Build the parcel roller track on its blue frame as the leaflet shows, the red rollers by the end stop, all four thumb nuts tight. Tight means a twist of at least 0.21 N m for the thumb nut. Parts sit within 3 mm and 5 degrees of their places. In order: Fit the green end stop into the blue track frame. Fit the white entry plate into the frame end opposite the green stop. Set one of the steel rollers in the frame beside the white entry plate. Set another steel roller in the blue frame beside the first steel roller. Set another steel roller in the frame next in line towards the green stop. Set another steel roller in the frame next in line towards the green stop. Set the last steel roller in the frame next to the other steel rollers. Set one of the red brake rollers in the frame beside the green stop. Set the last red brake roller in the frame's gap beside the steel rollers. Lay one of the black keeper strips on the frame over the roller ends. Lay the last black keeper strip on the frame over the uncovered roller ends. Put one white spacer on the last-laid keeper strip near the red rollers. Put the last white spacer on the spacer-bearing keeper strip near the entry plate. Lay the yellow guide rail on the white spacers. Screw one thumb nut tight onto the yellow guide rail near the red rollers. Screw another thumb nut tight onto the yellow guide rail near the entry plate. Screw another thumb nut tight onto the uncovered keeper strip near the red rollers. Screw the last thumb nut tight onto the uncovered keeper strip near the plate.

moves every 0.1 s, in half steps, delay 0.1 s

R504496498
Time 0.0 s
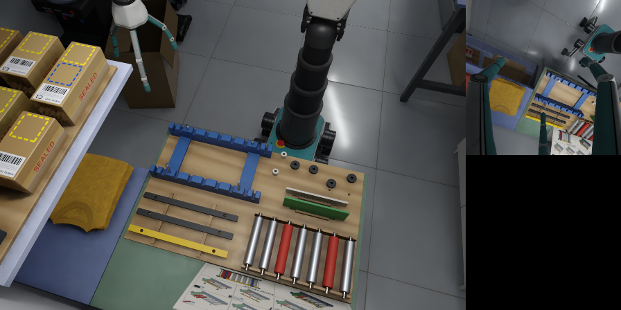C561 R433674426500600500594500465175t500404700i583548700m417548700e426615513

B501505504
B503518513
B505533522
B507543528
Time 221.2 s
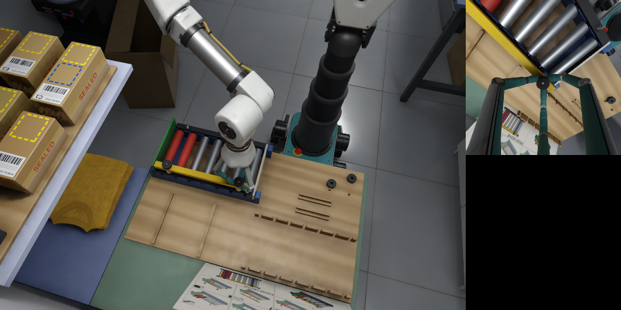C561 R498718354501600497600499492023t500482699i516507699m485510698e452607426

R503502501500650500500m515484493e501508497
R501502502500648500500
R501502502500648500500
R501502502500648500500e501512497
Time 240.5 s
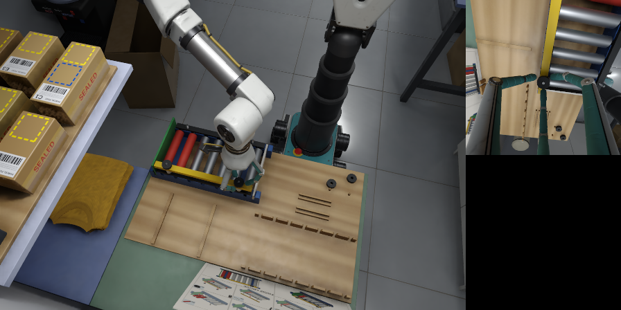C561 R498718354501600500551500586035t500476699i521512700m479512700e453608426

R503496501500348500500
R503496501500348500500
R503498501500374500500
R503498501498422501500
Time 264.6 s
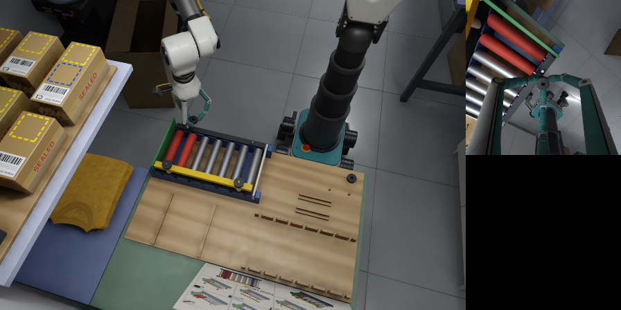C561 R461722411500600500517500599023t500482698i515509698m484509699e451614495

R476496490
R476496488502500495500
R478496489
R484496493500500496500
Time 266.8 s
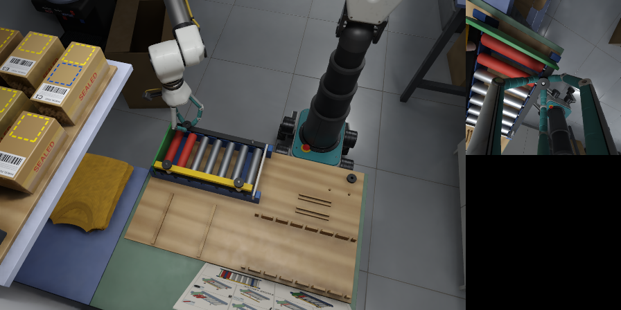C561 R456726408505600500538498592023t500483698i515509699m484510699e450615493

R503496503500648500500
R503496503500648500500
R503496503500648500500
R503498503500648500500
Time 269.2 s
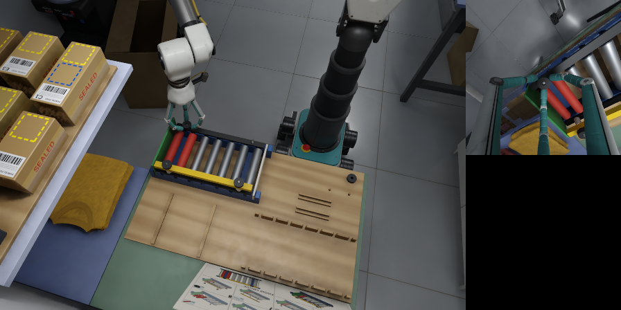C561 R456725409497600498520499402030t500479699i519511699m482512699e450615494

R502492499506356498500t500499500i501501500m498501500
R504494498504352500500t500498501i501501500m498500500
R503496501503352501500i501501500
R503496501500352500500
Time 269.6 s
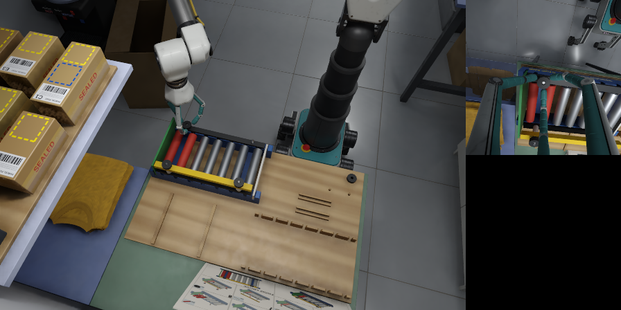C561 R456725409500600500586500449034t500477699i520511699m480512699e450615493

R503496501500352500500
R503496501500352500500
R503496501500352500500
R503498501500352500500
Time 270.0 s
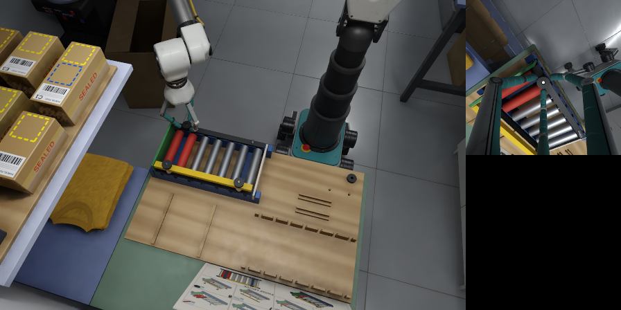C561 R456725409500600500595500531035t500476699i521512699m479512699e450615493

R503498501500352500500
R503498501498352501500
R503496501498378501500e497494499
R503496501498424501500
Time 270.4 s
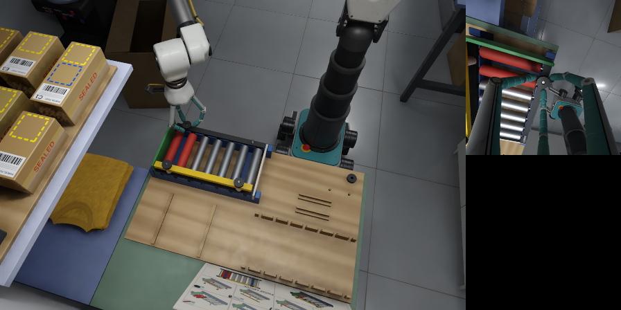C561 R456725409500600500540500592035t500476699i521512699m479512699e450616493

hold
R503498501
hold
hold
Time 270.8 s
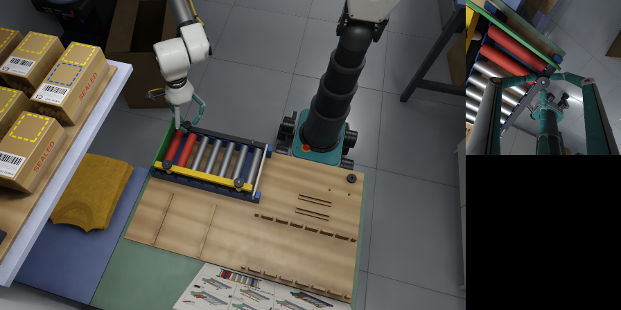C561 R456725409500600499517501598035t500476699i521512699m479512699e450615493

Rt500503500i498499500m502499500
Rt500505500i496498500m504497500
Rt500505500
R503496501501510502500t500504500i496498500m504498500
R503498501501550502500t500504498i495497498m505497498
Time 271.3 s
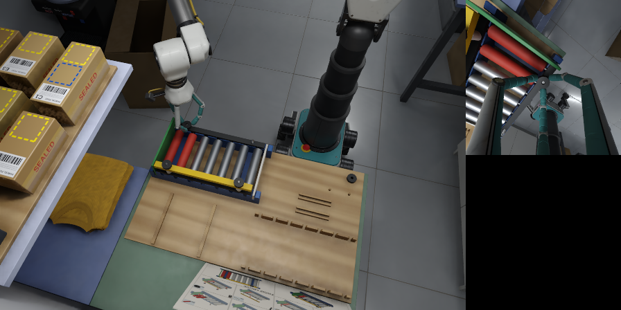C561 R456725409500600499518501598027t500480700i518510699m482510700e450615493

R503498501500594500500t500510496i488493495m513493495
R503498501500628500500t500516494i480489492m520487491
R501496502500642500500
R503496501500646500500m518486492
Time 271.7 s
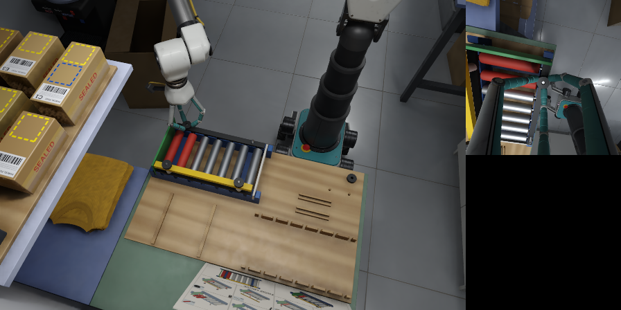C561 R456725409500600500565500576023t500482698i516509698m485511699e450615493

R503496501500648500500
R503496501500648500500
R503496501500648500500
R503496501500648500500m517485493
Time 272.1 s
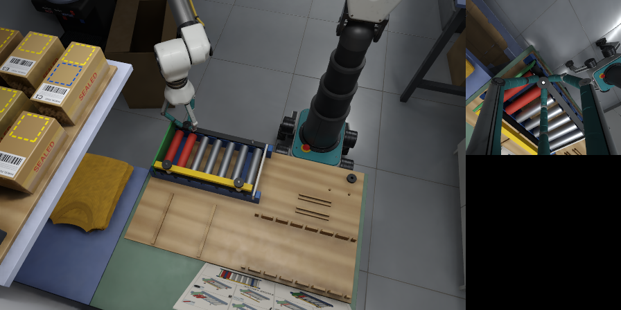C561 R456725409500600500600500502023t500483698i515509698m485510699e450615493

R501496502500648500500
R501496502500648500500
R501496502500648500500
R501496502500648500500
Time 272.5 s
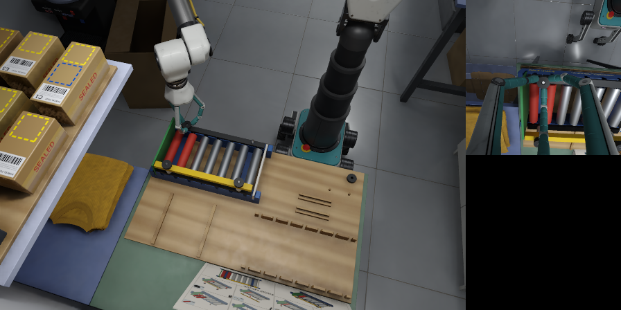C561 R456725409500600500567500426023t500483698i516509698m485510699e450616493

R501496502500640500500
R501496502500602500500i481490493m516484493
Re500496496
hold
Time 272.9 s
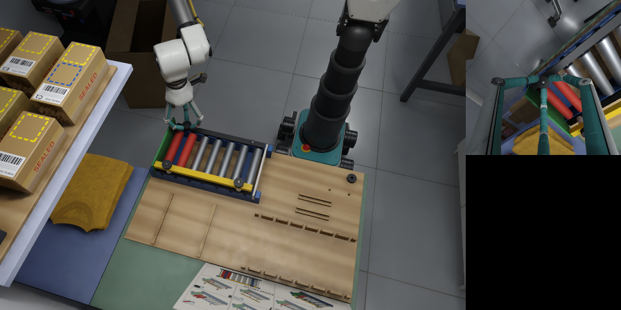C561 R456725409500600500502500400023t500482698i516509698m485510699e450616493

hold
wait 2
Rt500507498i491495497m508492497
Rt500499500i500500501m501500500
R501496502500498500500i501500500m499500500
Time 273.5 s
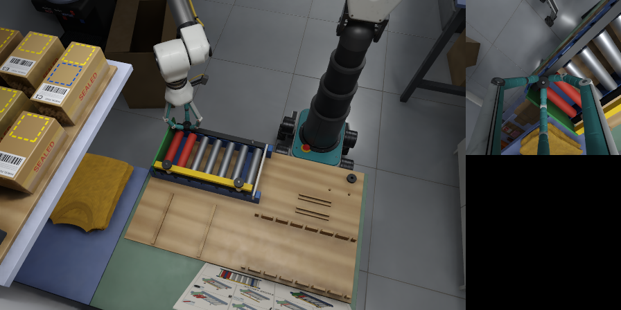C561 R456725408500600500497500400024t500482698i516509699m484510699e450616493

R501496502500490500500t500499500i501501500m498501500
R503498501500450500500t500498500i501501499
R503498501500406500500t500498500i501501499m498501500
R503498503500372500500t500498500
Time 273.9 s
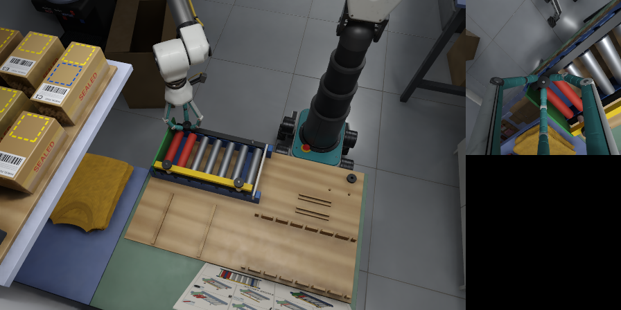C561 R456725409500600500512500401029t500479699i518511699m483511699e450616493

R503498503501358502500
R503498503498354501500i501500500m498501500
R504498500498352501500t500499501i502501501
R503498501500352500500t500498501
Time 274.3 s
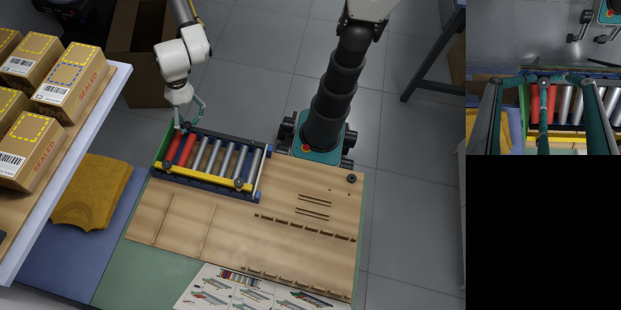C561 R456725409500600500580500440032t500478699i519511698m481512699e450616493

R503498501501352502500m499500500
R503498501501352502500
R503498501500352500500t500499500
R503496501500352500500
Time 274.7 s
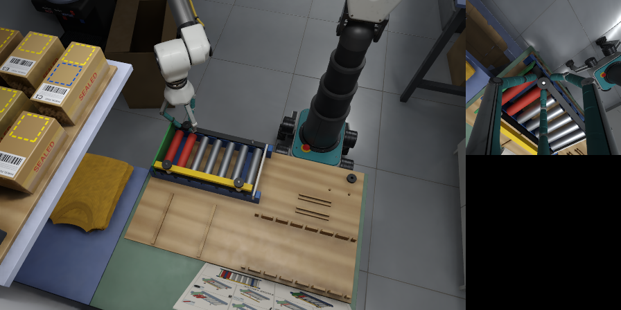C561 R456725409500600500598500521035t500476700i521512699m479512699e450616493

R503498501500352500500
R503496501500352500500
R503498501500360500500
R503496501500400500500
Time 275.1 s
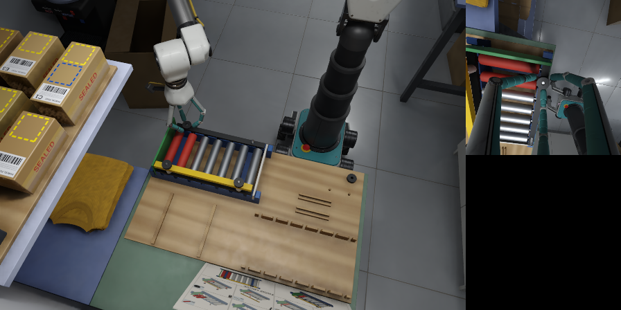C561 R456725409500600500549500587035t500476700i521512699m479512699e450616493

R503498503498446501500
hold
hold
hold
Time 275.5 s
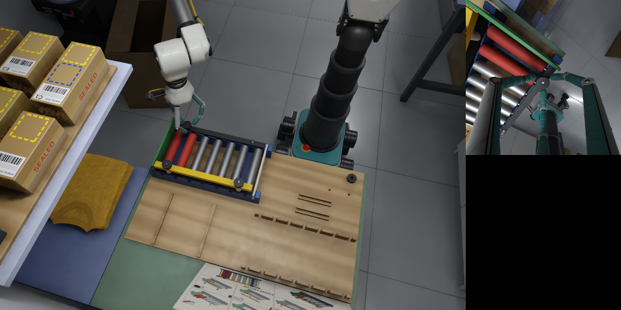C561 R456725409500600499517501598035t500476700i521512699m479512699e451616494

R502498499500500500500
hold
R503496501
Rt500505500i496498500m504498500
hold
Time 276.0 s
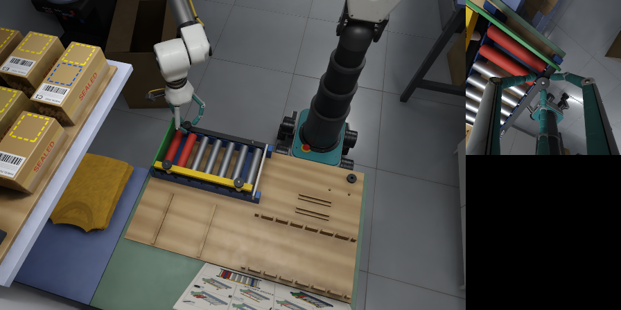C561 R456725409500600499517501599035t500476700i521512699m479512699e451616494

R503498501500502500500t500505500m504498500
Rt500501500i500499500m501499500
R503498501500528500500t500506498i494496498m507495498
R503498501500572500500t500507497i492495497m509494496
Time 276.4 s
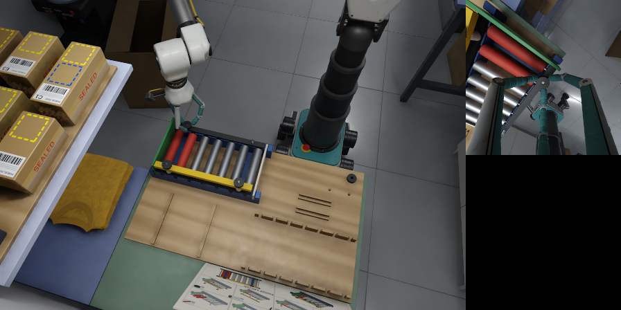C561 R456725409500600499518501598027t500480700i517510699m482511700e451616494

R503498501500612500500m509494497
R503496501500634500500t500508497i491496497m510493496
R503496501500642500500t500509498i489495497m512492496
R503496501500646500500t500510498i488494496m513491496
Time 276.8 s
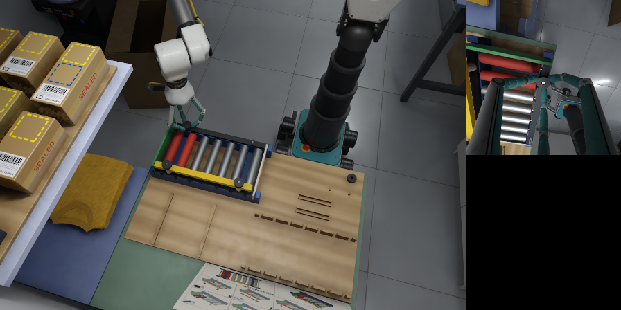C561 R456725409500600499564500577024t500481698i516509699m484511699e451616494

R503496501500646500500
R503496501500646500500t500510497i486493495m513490495
R503498501500646500500t500512496i484492494m515489494
R503498501500646500500t500510497i486493495m513490495
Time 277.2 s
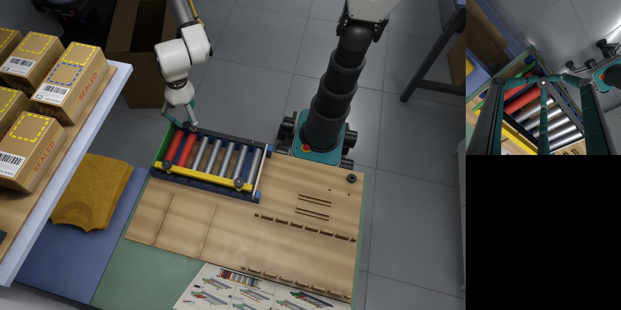C561 R456725409500600500600500504024t500482699i516509699m484510699e451617494

R503496501500646500500t500511496i484492494m515489494
R503496501500648500500t500510497i486493495m513491495
R503496501500648500500t500509497i487494495m512491495
R503496501500646500500t500510497i485493495m514490495
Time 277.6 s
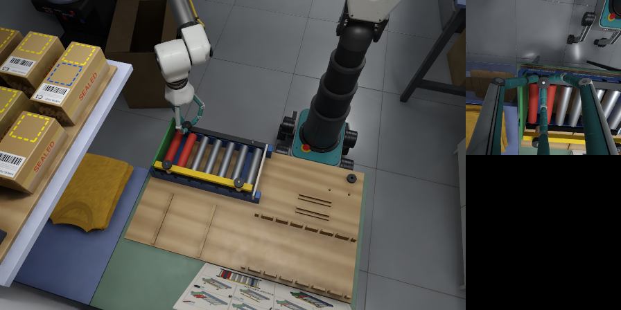C561 R456725409500600500569500428023t500482699i516509699m484510699e451617493

R503496501500620500500t500512496i482492493m516489493
R503496501500576500500t500511497i485493495m514490495
Rt500509497i487494495m512491495
hold
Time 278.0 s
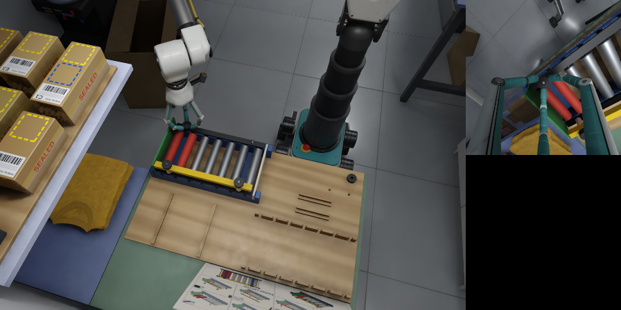C561 R456725409500600501505501400023t500482699i516509699m484510699e451617493

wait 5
R503494501
hold
hold
Rt500504499i493497498m506496498
Rt500501500i499500500m500500501
Rt500499500i501501500m499500500
R503496501500490500500t500499500i501501500m499501500
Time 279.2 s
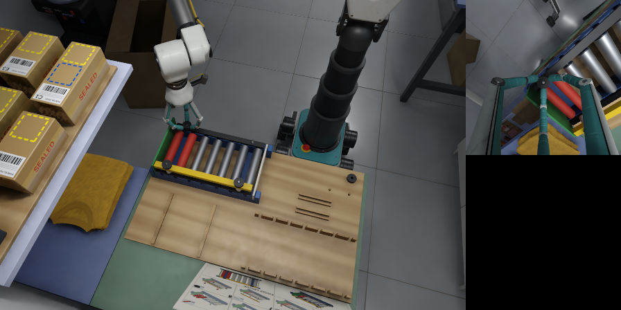C561 R456725409500600501501501400025t500481699i516509699m484510699e451617493

R503496501500452500500t500498499i502501499m498501499
R503498501500406500500t500498500i502501500
R503498503500374500500t500498500
R503498503500360500500t500498501m498501501
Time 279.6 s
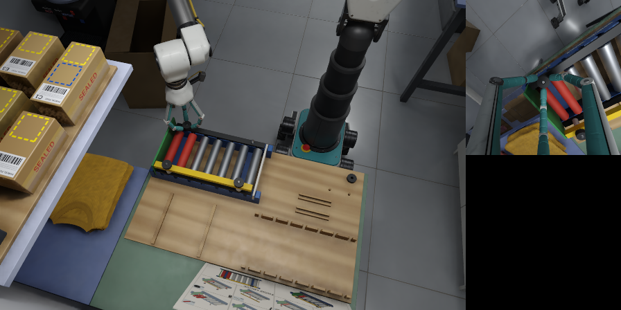C561 R456725408500600500523500403030t500479698i519510698m481511699e451617493

R503498503500356500500i501501501
R503498501500354500500t500498501i501501501
R503496501500354500500t500499500i501501500m499500500
R503496501500354500500t500499500
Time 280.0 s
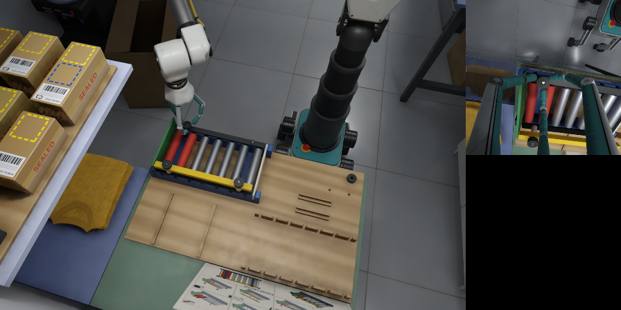C561 R456725409500600500587500450034t500477699i520512699m480512700e451617494

R503496501500354500500
R503498501498354501500
R503498501498354501500
R503498501498354501500
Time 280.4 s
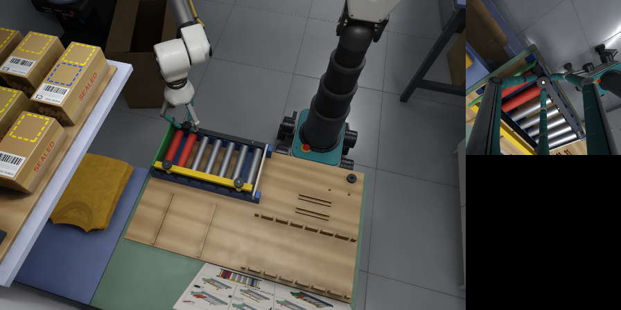C561 R456725409500600500595500532035t500476699i520512699m479512700e451618494

R503496501500354500500
R503496501500362500500
R503498501500400500500
hold
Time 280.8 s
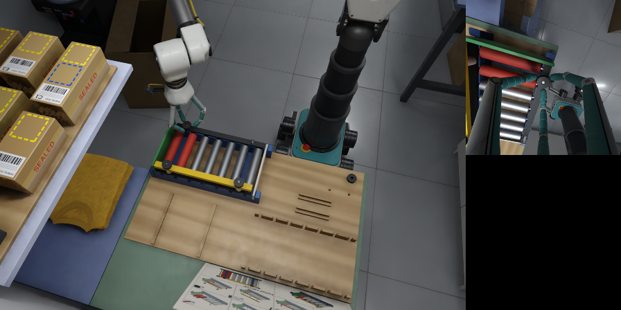C561 R456725409500600500540500592035t500476699i521512699m479512700e451618494

hold
R503496501498494501500
hold
hold
